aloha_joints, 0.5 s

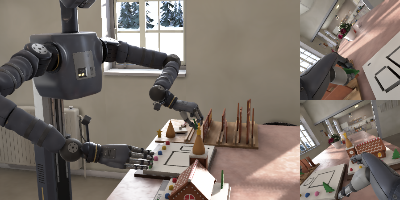R joints 53 70 -89 96 -145 -22 -84, 533 -234 1024, 13 89 -44, 98 -4 20, 96, tips 15 -12 123, 21 106 124, 4 106 125, -13 107 122, -28 104 102. L joints 72 47 -103 119 6 -88 95, 543 219 1007, 33 26 -91, -92 -15 -37, 1, tips 15 -39 124, 23 -57 125, 6 -53 126, -10 -42 56, -22 -42 51. Torso joints 823. Base. Camera 1211 -1239 1480, -51 83 -22, 85 52 -2
[1.248, 0.812, -1.798, 2.073, 0.105, -1.540, 1.654, 0.02, 0.015, -0.039, 0.124, 0.023, -0.057, 0.125, 0.006, -0.053, 0.126, -0.010, -0.042, 0.056, -0.022, -0.042, 0.051, 0.933, 1.223, -1.561, 1.681, -2.527, -0.381, -1.473, 1.00, 0.015, -0.012, 0.123, 0.021, 0.106, 0.124, 0.004, 0.106, 0.125, -0.013, 0.107, 0.122, -0.028, 0.104, 0.102, 0.823, 0.000, 0.000, 0.000]

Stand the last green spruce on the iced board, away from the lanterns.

[1.198, 0.578, -1.807, 1.805, 0.007, -1.569, 1.654, 0.00, 0.017, -0.056, 0.118, 0.023, -0.049, 0.122, 0.005, -0.043, 0.121, -0.011, -0.042, 0.056, -0.021, -0.042, 0.051, 0.932, 1.224, -1.560, 1.683, -2.527, -0.381, -1.475, 1.00, 0.015, -0.012, 0.123, 0.021, 0.106, 0.124, 0.004, 0.106, 0.125, -0.013, 0.107, 0.122, -0.028, 0.104, 0.102, 0.823, 0.000, 0.000, 0.000]
